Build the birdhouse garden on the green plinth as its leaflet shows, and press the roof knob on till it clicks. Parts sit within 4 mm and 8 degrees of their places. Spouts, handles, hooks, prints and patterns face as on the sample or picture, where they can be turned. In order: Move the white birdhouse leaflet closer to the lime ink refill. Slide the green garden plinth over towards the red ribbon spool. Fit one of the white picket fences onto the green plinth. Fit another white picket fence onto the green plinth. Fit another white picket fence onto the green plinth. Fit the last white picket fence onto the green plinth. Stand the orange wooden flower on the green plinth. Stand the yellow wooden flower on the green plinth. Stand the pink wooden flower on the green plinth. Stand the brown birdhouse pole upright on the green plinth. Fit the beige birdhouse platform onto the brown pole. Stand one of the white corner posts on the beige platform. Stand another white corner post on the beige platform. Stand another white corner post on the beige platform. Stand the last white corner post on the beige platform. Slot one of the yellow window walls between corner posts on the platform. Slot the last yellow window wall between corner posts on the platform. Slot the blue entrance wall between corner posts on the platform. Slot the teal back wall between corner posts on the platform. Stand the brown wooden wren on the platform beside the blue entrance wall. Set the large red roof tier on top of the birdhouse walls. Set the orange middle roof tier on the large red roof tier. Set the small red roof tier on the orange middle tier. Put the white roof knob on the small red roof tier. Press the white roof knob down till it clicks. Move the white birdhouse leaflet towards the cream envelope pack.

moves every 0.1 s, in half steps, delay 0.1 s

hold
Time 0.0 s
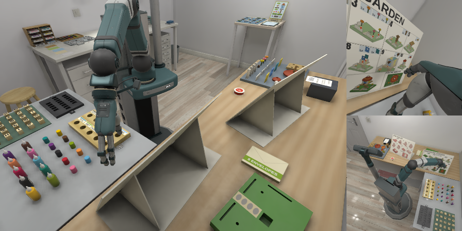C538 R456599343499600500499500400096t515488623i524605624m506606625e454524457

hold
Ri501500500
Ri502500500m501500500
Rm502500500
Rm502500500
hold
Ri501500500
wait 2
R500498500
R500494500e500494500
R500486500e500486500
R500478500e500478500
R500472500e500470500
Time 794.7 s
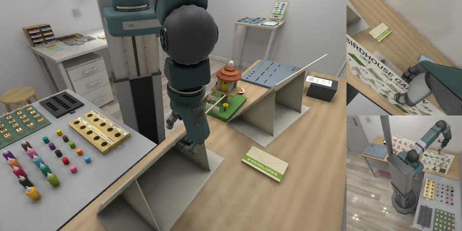C538 R501575329455577545557564448031t515524624i524570625m506570625e484461383

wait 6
R509486491
R516470484
R518460488498500499500
R514456500494500498500
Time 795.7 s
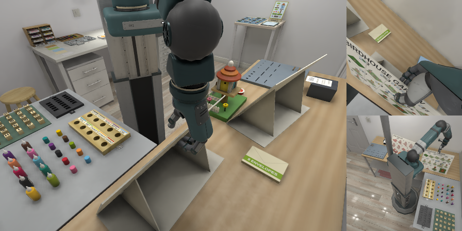C538 R503571327455577545557564448031t515524624i524570625m506570625e484460384

R497454532488500496500
R479454564483500493500
R472458578482500495500
R474464572483500493500
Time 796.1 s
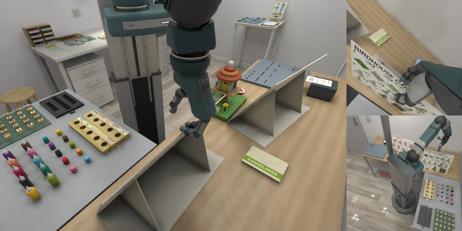C538 R502562335458583537559556442031t515524624i524570625m506570625e481443395

R482474553488500496500
R487482535492500497500
R495492518
hold
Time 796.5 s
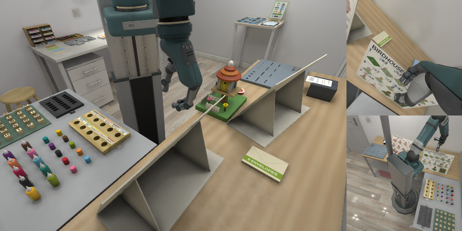C538 R499557345460587530561549438031t515524624i524570625m506570625e478434404

hold
hold
hold
hold
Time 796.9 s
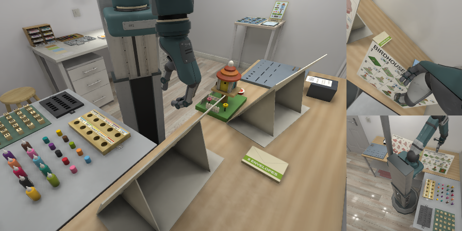C538 R499557345460587530561550438031t515524624i524570625m506570625e478435404

hold
hold
hold
hold
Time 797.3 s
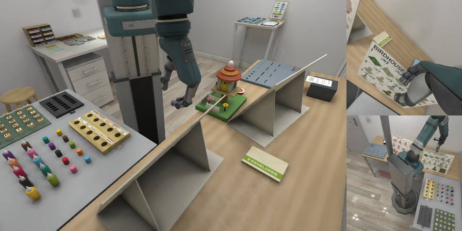C538 R499557345460587530561550438031t515524624i524570625m506570625e478435404

hold
hold
